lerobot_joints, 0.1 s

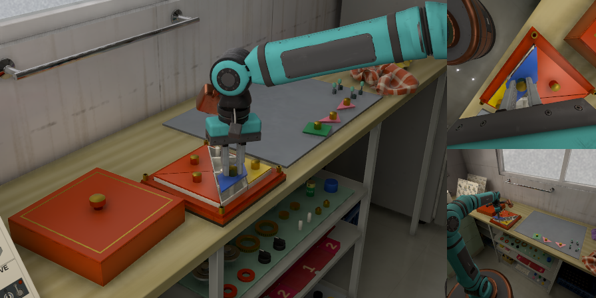R joints -19 -2 110 0 72 59, 591 180 885, 0 0 -100, 65 76 0, 20. Base. Camera -25 1103 1507, 51 -73 -46, -82 -57 1
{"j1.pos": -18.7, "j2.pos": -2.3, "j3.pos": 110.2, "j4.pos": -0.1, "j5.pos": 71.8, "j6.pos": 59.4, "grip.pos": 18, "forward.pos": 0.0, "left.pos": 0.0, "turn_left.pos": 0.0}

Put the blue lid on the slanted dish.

{"j1.pos": -18.8, "j2.pos": -2.3, "j3.pos": 110.4, "j4.pos": -0.1, "j5.pos": 71.6, "j6.pos": 59.7, "grip.pos": 0, "forward.pos": -0.1, "left.pos": 0.2, "turn_left.pos": 0.0}
